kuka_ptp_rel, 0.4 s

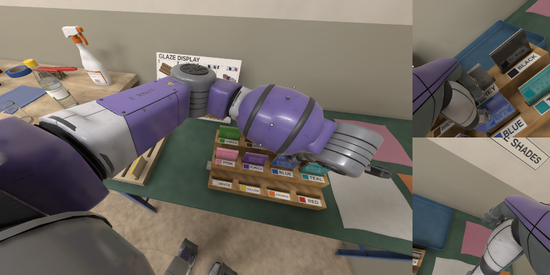R joints 132 52 -57 88 -102 109 -149, 502 -288 542, 0 0 -100, 100 0 0, 96, tips 15 -12 123, 21 106 124, 4 106 125, -13 107 122. L joints 101 4 -93 102 41 -100 105, 459 -99 163, 2 0 -100, -98 -17 -2, 3, tips 15 -36 124, 21 -54 126, 4 -54 125, -12 -52 121. Torso joints 463. Base. Head 28 52. Camera 138 35 543, 54 29 -79, 47 -88 0

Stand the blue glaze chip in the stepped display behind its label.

L: PTP_REL {A1 -0.64, A2 -0.08, A3 -0.25, A4 -0.24, A5 -0.82, A6 0.12, A7 0.84}
L: GRIP(0.0)
L: SET_thumb({thumb_x -1.4, thumb_y 0.0, thumb_z 0.1})
